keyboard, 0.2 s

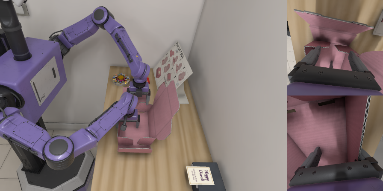R -7 824 652, 2 98 17, -100 2 -4, 94. L 41 755 759, 2 100 0, 100 -2 3, 91. Base. Camera 840, 6 68 73, 100 -10 0

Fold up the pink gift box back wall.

L> a6 f1 x1
